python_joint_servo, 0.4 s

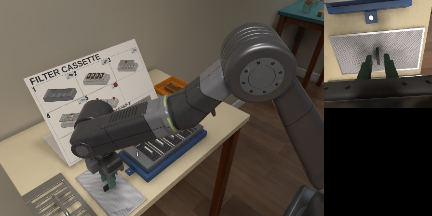R joints -38 50 64 0 66 131, 579 322 890, 0 0 -100, -100 5 0, 24. Torso joints 414. Base. Camera 155 560 1496, 54 -59 -60, -74 -67 0
arm.servo_j([-0.662, 0.877, 1.116, -0.002, 1.152, 2.280])
arm.gripper.move(0.024)
torso.move(0.414)
base.move(0.000, 0.000, 0.000)

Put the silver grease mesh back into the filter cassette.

arm.servo_j([-0.662, 0.900, 1.131, -0.002, 1.112, 2.280])
